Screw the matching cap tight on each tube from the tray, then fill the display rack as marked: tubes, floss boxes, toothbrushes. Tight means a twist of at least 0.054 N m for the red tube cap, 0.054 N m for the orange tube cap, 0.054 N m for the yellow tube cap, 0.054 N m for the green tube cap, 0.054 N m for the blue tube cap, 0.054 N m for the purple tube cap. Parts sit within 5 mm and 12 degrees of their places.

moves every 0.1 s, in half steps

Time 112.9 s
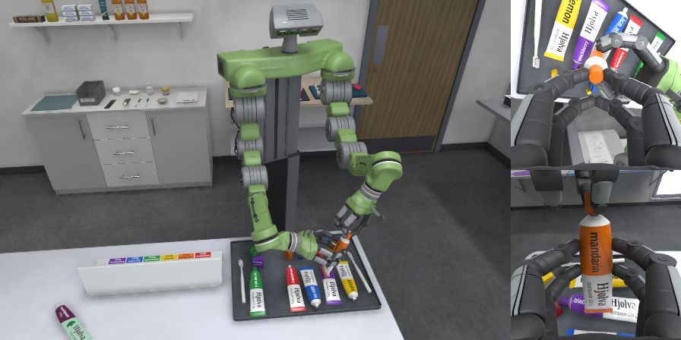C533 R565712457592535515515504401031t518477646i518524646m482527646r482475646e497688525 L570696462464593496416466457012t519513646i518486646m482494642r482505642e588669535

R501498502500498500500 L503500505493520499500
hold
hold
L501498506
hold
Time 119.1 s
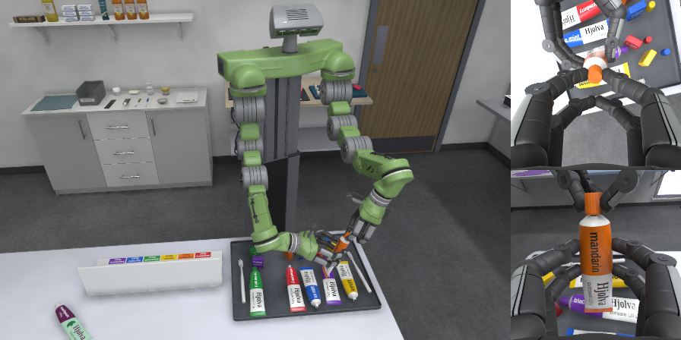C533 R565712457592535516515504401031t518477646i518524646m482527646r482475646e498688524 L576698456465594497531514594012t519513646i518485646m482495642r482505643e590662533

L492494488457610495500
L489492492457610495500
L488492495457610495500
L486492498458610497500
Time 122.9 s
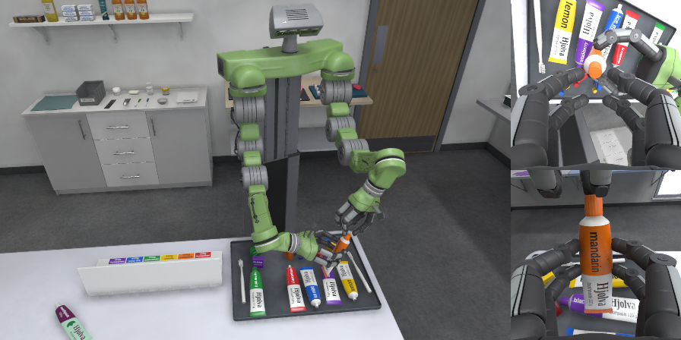C533 R565712457592535516515504401031t518477646i518523646m482526646r482475646e498688524 L572692462464593497413465466026t519521647i518479646m482482646r482518646e589664535

R499498503 L499504555505490488500t499501500i500499500m500496501r500504501
R488504481497500513500 L486540568506486481500
R474510457494496528500 L478568572508480476500
R451516453478486540500 L478586567510478475500
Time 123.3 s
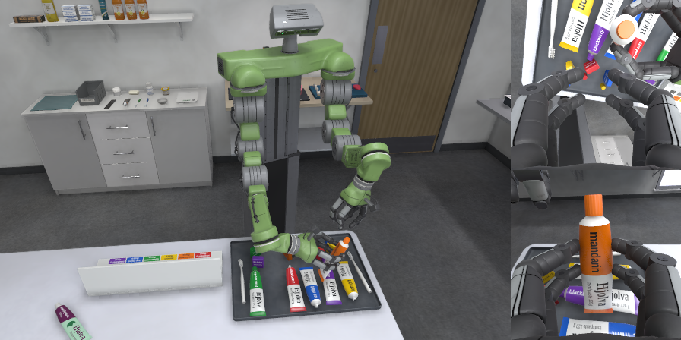C533 R562714452588544516516504401031t518477646i518523646m482526646r482475646e498685519 L570699475476597497414477455027t518521647i518478647m482479646r482521646e584669547

R433522465461474547500 L481592564509478473500m500499500
R427524481451462545500 L484594560507478474500
R429524498448452543500 L486592561506480477500
R433524510449444542500 L491582556502488483500
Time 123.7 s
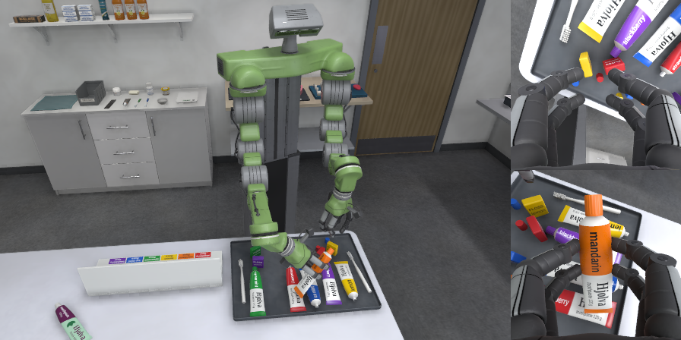C533 R546720447565574517544482412031t518477646i518523646m482526646r482475646e498680514 L567719487495600499419495441028t518521647i518478647m482478647r482521646e578685560

R435526513453438540500 L493568548502496490500
R435528513457430540500 L497542529502498495500
R435530513464426539500 L498516510
R431536515470424538500
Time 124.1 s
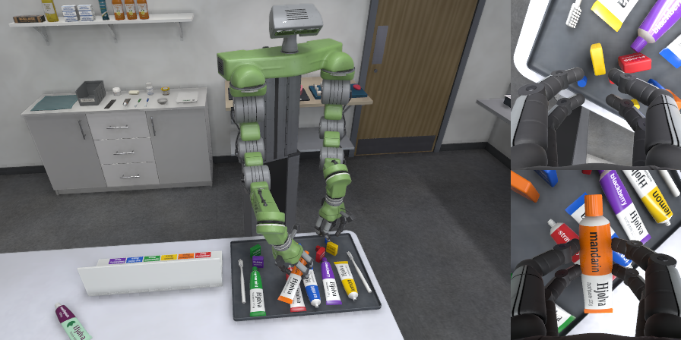C533 R531727449533593514585478452031t518477646i518523646m482526646r482475646e500682516 L566729494500600500421500439028t518521647i518478647m482478647r482521646e576692566

R430542520476422537500e509524522 L501498502
R435544522484430535500e507522526
R443546520489442531500e504530525 Le501498497
R465546516494464519500
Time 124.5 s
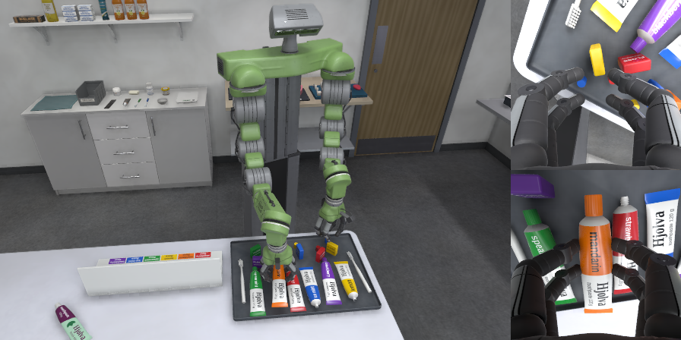C533 R516737452503599510600497501031t518477646i518523646m482526646r482475646e501688521 L566729493500600500421500439028t518521647i518478647m482478647r482521646e576692566

R488542508t500510497i500488497m500486497r500515496
R499532503t500504499i500495499m500494499r500506499
R501522502t500499500i500501500m500501500r500499500
R502510504
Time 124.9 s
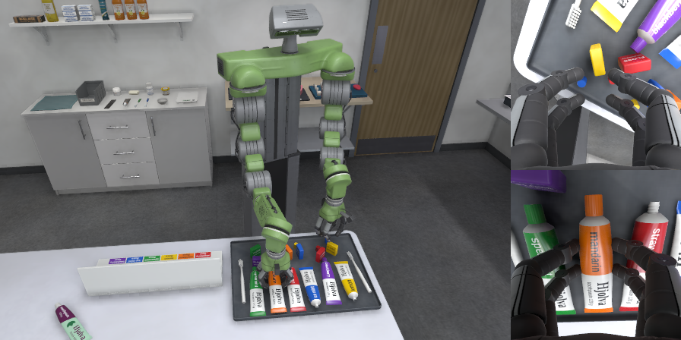C533 R514744452499600510600500507033t518476646i518525646m482528646r482474647e501692522 L566729493500600500421500439028t518521647i518478647m482478647r482521646e576692566

Rt500498500i500501500m500501500r500498500
Rt500498500i500502500m500502500r500498500
Rt500496500i500503500m500503500r500496500
Rr500497500
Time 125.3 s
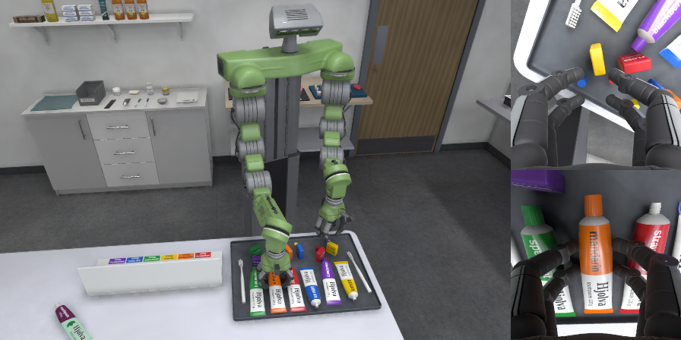C533 R514744453499600510600500507038t518473646i518527646m482530646r482471647e501693522 L566729494500600500421500439028t518521647i518478647m482478647r482521646e576692566

R501482502t500497500i500503500
R502458504
R519440506500498500500i500502500m500499500
R543434509t500499500m500499500e518450495 Le501502497
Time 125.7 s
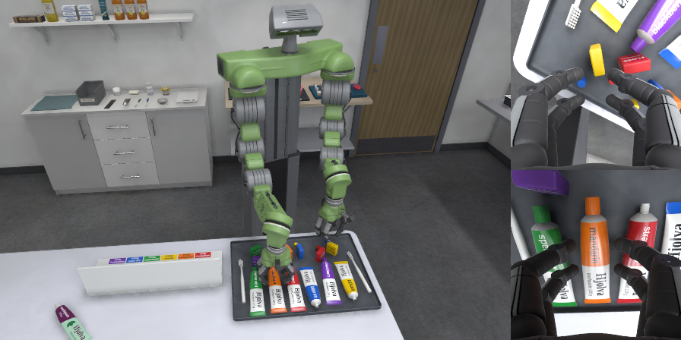C533 R515737453499600509600500507043t518470646i518530646m482531646r482469647e501689522 L566729493500600500421500439028t518521647i518478647m482478647r482521646e576692566

R565458509500498500500e527452495 Le501504497
R580494506
R561512505500498500500
R528504501
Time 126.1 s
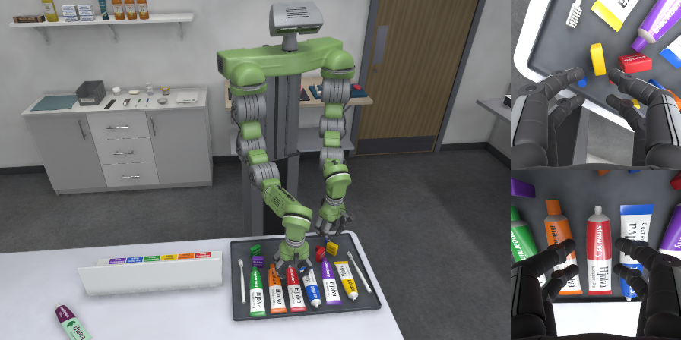C533 R529733454499600509600501509045t518469646i518530646m482531646r482469647e507683521 L566729494500600500421500439028t518521647i518478647m482478647r482521646e576692565

hold
Ri500501500
R497498504
hold
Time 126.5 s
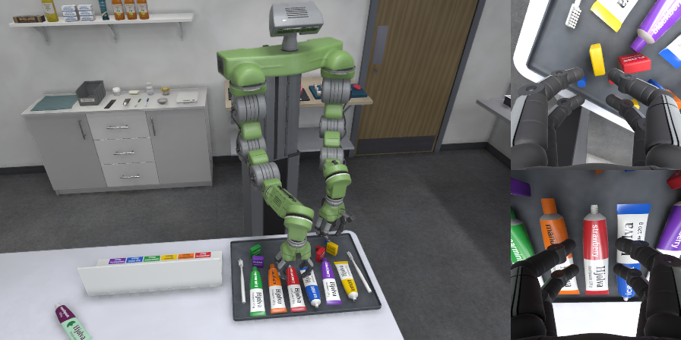C533 R530733454499600509600500509045t518469646i518531646m482531646r482469647e507683521 L566729493500600500421500439028t518521647i518478647m482478647r482521646e576692565

R499506503
R499526503497500499500
R496542502
R496542502
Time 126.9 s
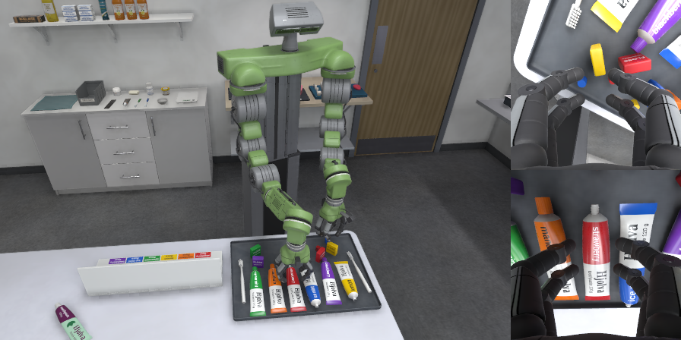C533 R529739454499600508600500509046t518469646i518531646m482531646r482469647e507686522 L566729493500600500421500439028t518521647i518478647m482478647r482521646e576692565

R497532504
R500522504
R502514504t500504500i500497500m500497500r500504500
R502506504t500505500i500496500m500496500r500505500
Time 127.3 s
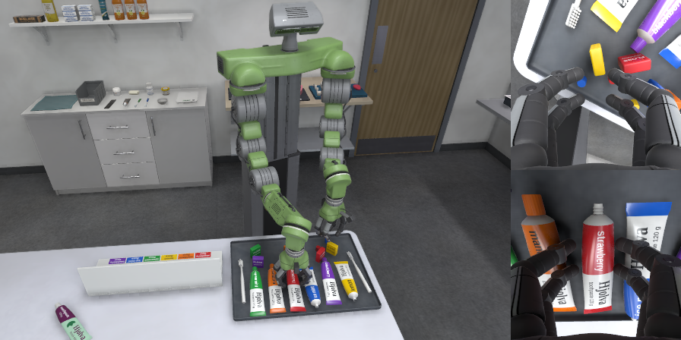C533 R529744454499600508600500509045t518470646i518531646m482530646r482470647e506688522 L566729493500600500421500439028t518521647i518478647m482478647r482521646e576692565

Ri500496500m500501500r500505500
Rt500505500i500496500m500502500r500501500
Ri500496500r500499500
Ri500496500
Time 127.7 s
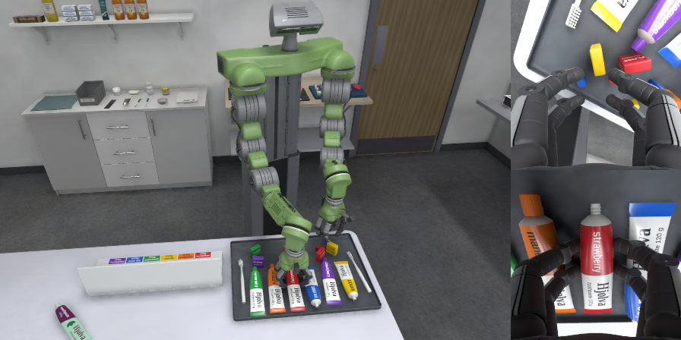C533 R529745454499600508600500509035t518476646i518527646m482530646r482473647e506689522 L566729493500600500421500439028t518521647i518478647m482478647r482521646e576692565

Ri500498500m500497500r500504499
Rt500506498i500491498m500490498r500511497
Rt500511496i500485495m500483496r500518495
Rt500513496i500482494m500482495r500518495
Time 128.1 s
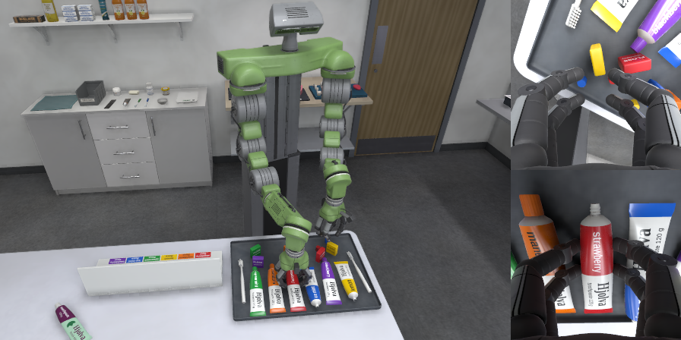C533 R529745454499600508600500509031t518477646i518525646m482528646r482475646e506689522 L566729493500600500421500439028t518521647i518478647m482478647r482521646e576692565

hold
hold
R501478502t500511496 L480506508500496500500
R502456504499506498500 L457516513499490498500
R512444505495526487500 L444522513499488498500
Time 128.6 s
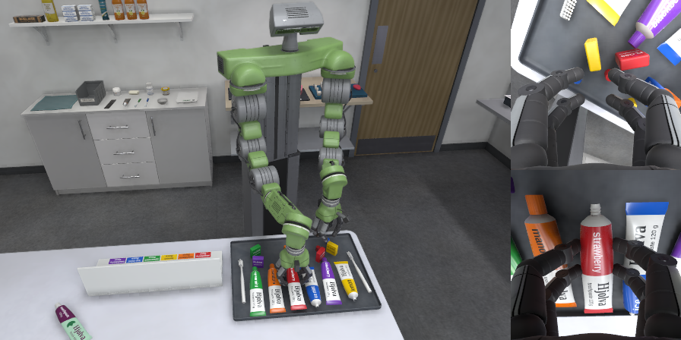C533 R529741454500600508600499507031t518478646i518525646m482527646r482476646e506687522 L562731494500600500423500436028t518521647i518478647m482478647r482521646e575693566

R522446509493548474500 L443522511498490501500
R533452508495564464500 L463512508499494503500
R540460509499572458500
R543466509504572455500
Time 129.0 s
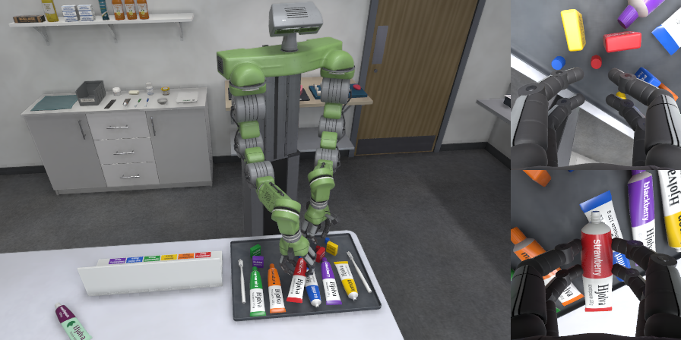C533 R536730455525597498590476465029t518479646i518524646m482527646r482476646e502686529 L554734496500600500426500433028t518521647i518478647m482478647r482521646e572695567

R543470509508572453500
R542472508513568451500
R540474509518564448500e483526540
R539474511524562445500e485526541
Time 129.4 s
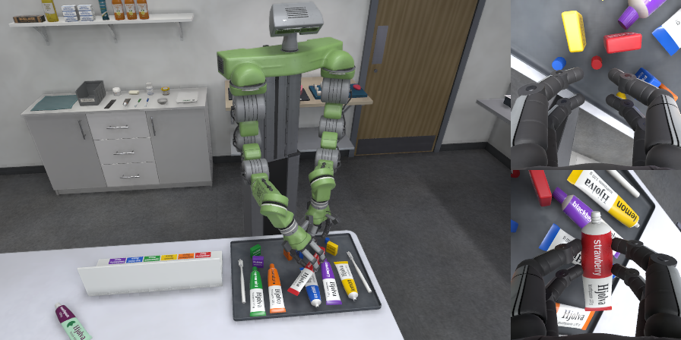C533 R546724455554583486548456425029t518479646i518524646m482527646r482476646e498689538 L554734495500600500426500433028t518521647i518478647m482478647r482521646e572695567

R541476510529560442500
R545472508533554442500
R548472511535548441500
R550470510532540445500
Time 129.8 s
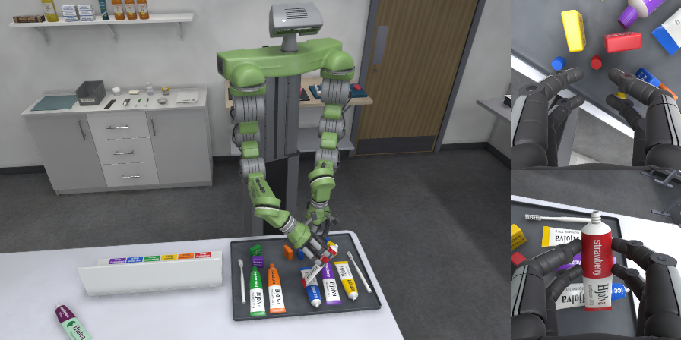C533 R556718457577559476495468405029t518479646i518524646m482527646r482476646e496693547 L554734495500600500426500433028t518521647i518478647m482478647r482521646e572695567

R548472509530530453500
R528480506519516472500
R509492504506506490500
hold
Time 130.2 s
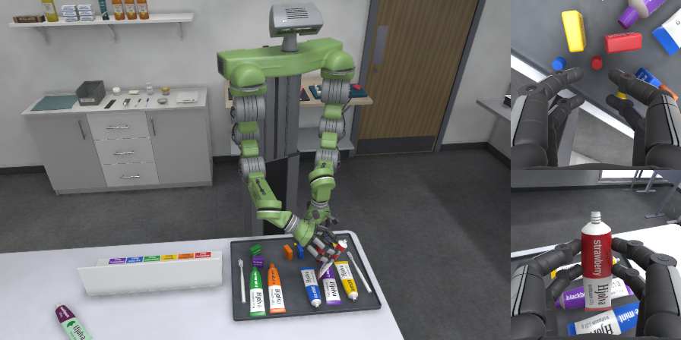C533 R563714457585545471475485404029t518479646i518524646m482527646r482476646e495694551 L554734495500600500426500433028t518521647i518478647m482478647r482521646e572695567

hold
hold
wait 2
R502500504
hold
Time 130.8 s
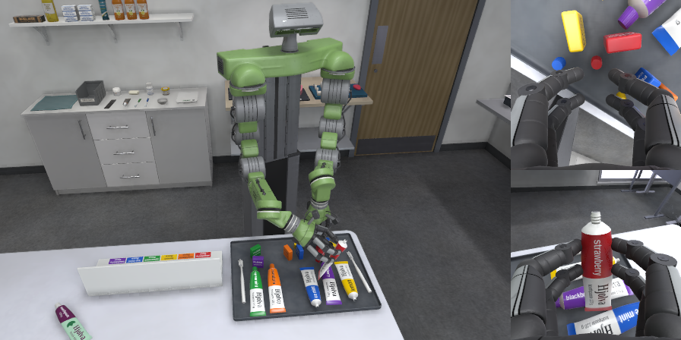C533 R563714457585545471476485404029t518479646i518524646m482527646r482476646e495694551 L554734495500600500426500433028t518521647i518478647m482478647r482521646e572695567

hold
hold
L501522502
L500544500
L501546502
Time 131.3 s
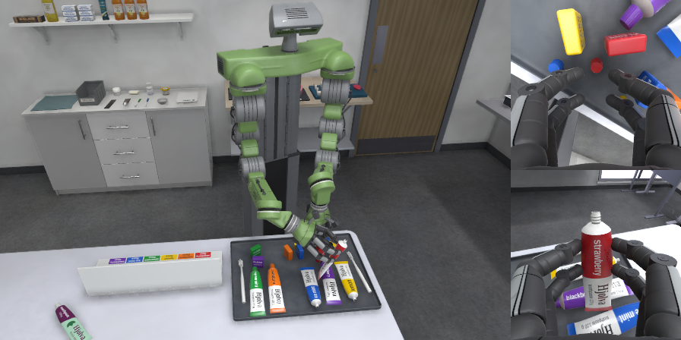C533 R563714458585545471476485404029t518479646i518524646m482527646r482476646e495694551 L554739495500600500426500433028t518521647i518478647m482478647r482521646e572697567

L499534503
L499524503
L501516502499498498500t500497500i500503500m500503500r500497500
L502508504t500495500i500505500m500505500r500495500
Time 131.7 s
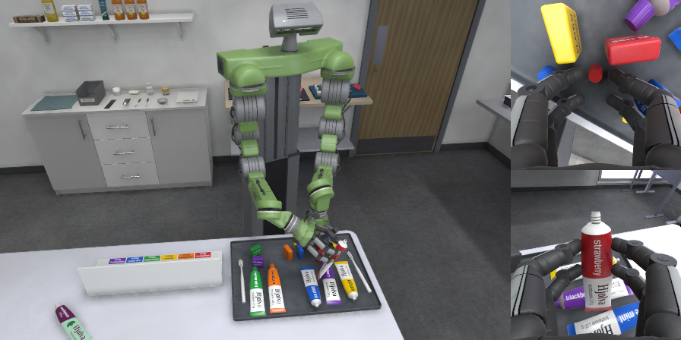C533 R563714457585545471476485404029t518479646i518524646m482527646r482476646e495694551 L554745495500600500426500432027t518521647i518478647m482478647r482521647e572700568

L500504504500500500500t500495500
Lt500495500i500505500m500505500r500495500
Lt500495500i500505500m500505500r500495500
Li500505500m500505500
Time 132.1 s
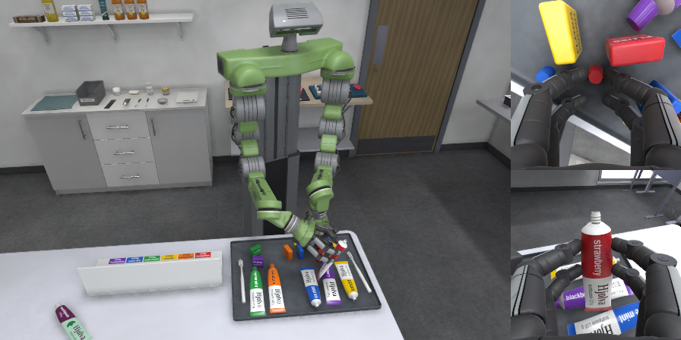C533 R563714458585545471476485404029t518479646i518524646m482527646r482476646e495694551 L554745495500600500426500432016t518515647i518483647m482484647r482515647e572700568

Lt500494498i500509497m500508497r500492497
Rt500509498m500483495 Lt500488494i500518491m500516492r500484492
Lt500485492i500523489m500519490r500481490
Li500520491m500512494r500487494
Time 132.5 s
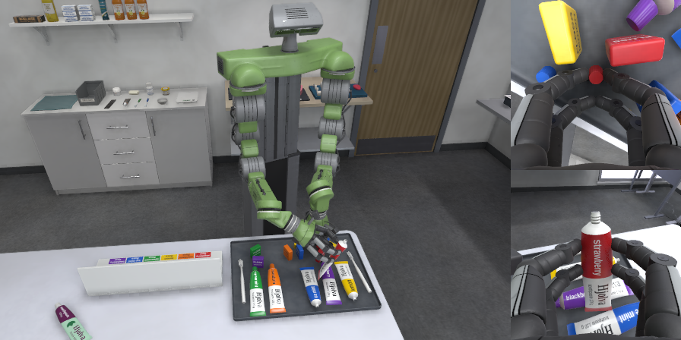C533 R563714458585545471476485404029t518478646i518524646m482527646r482476646e495694551 L554745495500600500426500432012t518514646i518485646m482494642r482506643e572700568

Lt500485493i500522490m500512494r500487494
L501494502t500484493i500523489m500514493r500486493
L501470502
L502446504500494500500
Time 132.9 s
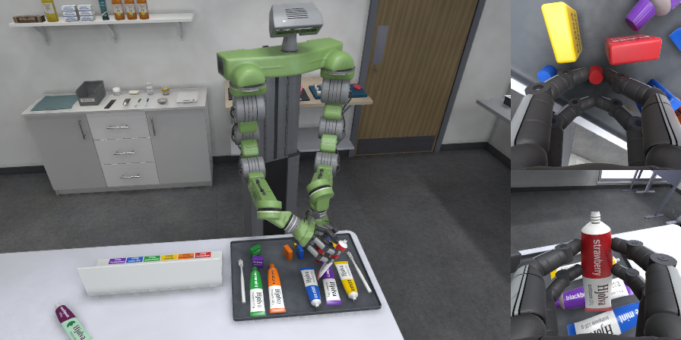C533 R563714457585545471476485404029t518478646i518524646m482527646r482475646e495694551 L554743495500600500427500432012t518513646i518485646m482494642r482505643e572699568

L502438504498460501500
L499440503498422505500
L498442501499400512500
L500446500500394518500
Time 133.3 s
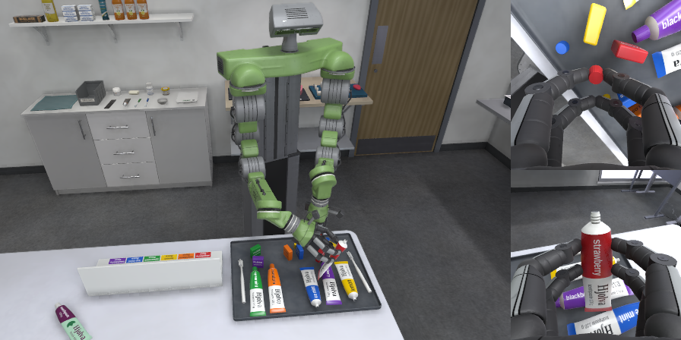C533 R563714458585545471476485404029t518478646i518524646m482527646r482475646e495694551 L553730495496600498466497406012t518513646i518485646m482494642r482505643e573692568

L502452499502392526500
L499456498506394529500
L498460496510396533500
L498464492516398535500
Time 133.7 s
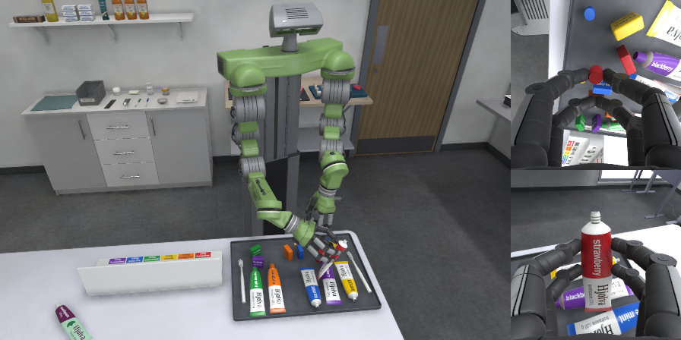C533 R563714458585545471476485404029t518478646i518524646m482527646r482475646e495694551 L553720494479598492544502410012t518513646i518485646m482494642r482505643e577686571

L499466489520398535500
R497496499 L500468487525400536500
R481490481 L504474482531402538500
R463482458 L507476478535404538500
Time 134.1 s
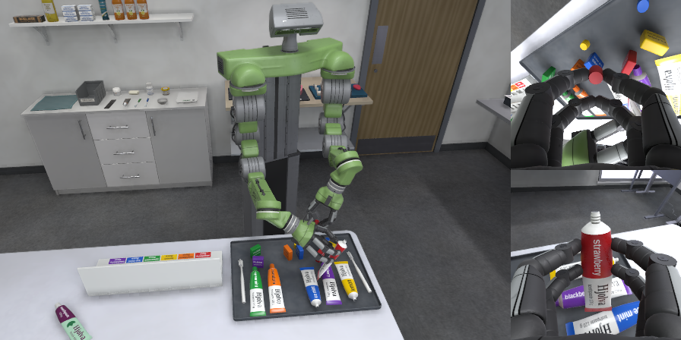C533 R561713456585545471476485404029t518478646i518524646m482527646r482475646e495694549 L552714490461591488588533466012t518513646i518485646m482494642r482505643e580680572

R443472437 L510480475542404537500
R428468422 L511482474546404537500
R423466416 L513482473551406534500
R423466416 L516480474557408532500e518480477
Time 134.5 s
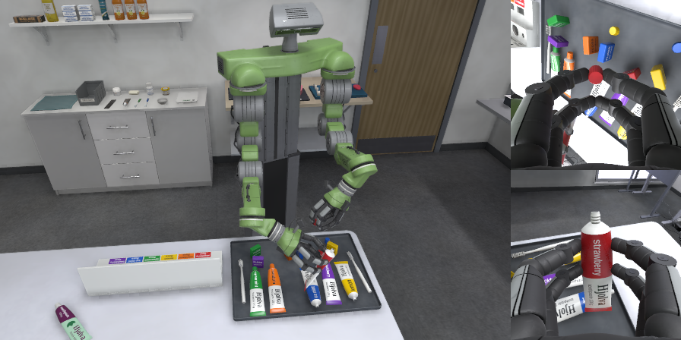C533 R547707440585545472476485404029t518478646i518524646m482527646r482475646e493689534 L554710484447584485573554542012t518513646i518485646m482494642r482505643e584674569

R424464418 L518482477560410530500e514484470
R428466422 L519482477564408528500
R451474449 L521480476567408522500e512472467
R483486484e494492479 L520480478569408516500e510470463
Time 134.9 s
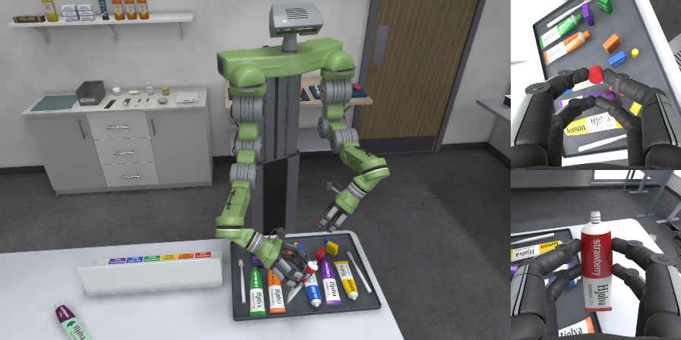C533 R533701424585544472476485404029t518478646i518524646m482527646r482475646e487681518 L558706478442580485515528595012t518513646i518485646m482494642r482505643e587670563

R528504533e512518528 L523478479569408512500e508474462
R564518573t500510496r500517494e526536568 L523476479570408509500e508478458
R578528590e530542584 L525476478571408506500e508480453
R579528592e525538584 L525476478569406503500e507476452
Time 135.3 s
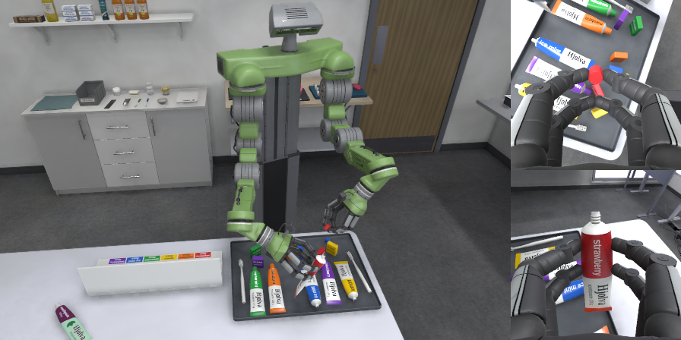C533 R543705435584545471475485404029t518478646i518524646m482527646r482476646e492687530 L563702473445583490450477584012t518513646i518485646m482494642r482505643e589664555

R578532590e521530581 L526474476568406501500e508474453
R576532587499498498500 L525474474565404500500e508472453
R569530577 L528472472564402498500e510464454
R555526564 L529470474562404498500e510460454
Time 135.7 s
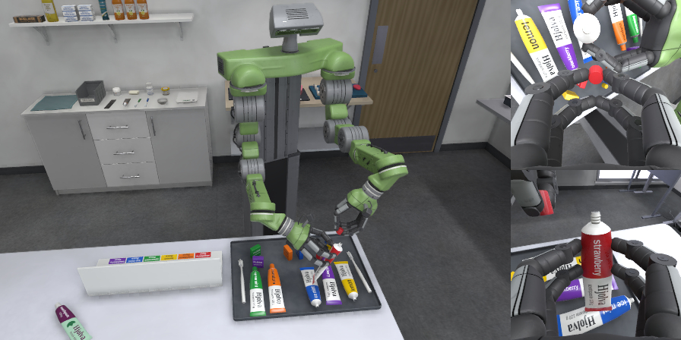C533 R559712453585545471475484404029t518478646i518524646m482527646r482476646e495693547 L569696467450586495414451513012t518513646i518485646m482494642r482505643e590658545

R531512538 L528468476553416498500e510460459
R511504517 L524474481540430500500e510468468
L513490486524454499500e506484481
L502506495513476498500e500500491
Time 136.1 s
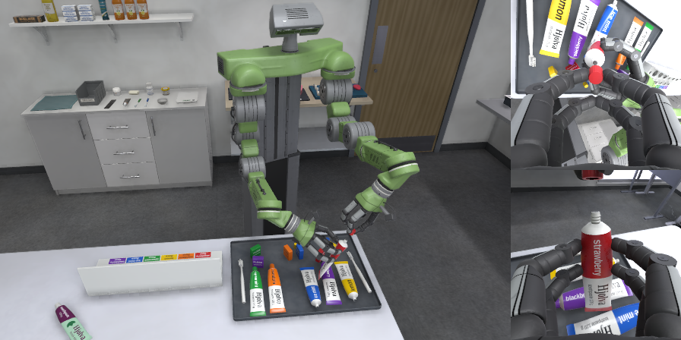C533 R563714457585544471476484404029t518478646i518524646m482527646r482476646e495694551 L573692462453588498422457456012t518513646i518485646m482494642r482505643e592651539

L493514499504490500500
L492514502
hold
L498502505
